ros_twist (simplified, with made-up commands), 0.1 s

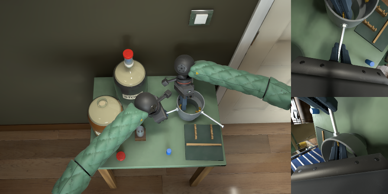R 807 99 82, -58 7 -81, 81 15 -56, 3. L 790 190 85, 8 -44 -89, -98 -19 0, 8. Base. Camera 299 372 1297, 44 -8 -90, -19 -98 0

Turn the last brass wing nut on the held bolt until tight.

right_twist: {linear: {x: 0.000, y: 0.000, z: 0.000}, angular: {x: 0.00, y: 0.00, z: 0.00}}
right_gripper: {position: 0.000}
left_twist: {linear: {x: 0.000, y: 0.000, z: 0.000}, angular: {x: 0.00, y: 0.00, z: 0.00}}
left_gripper: {position: 0.000}
cmd_vel: {linear: {x: 0.000, y: 0.000}, angular: {z: 0.00}}
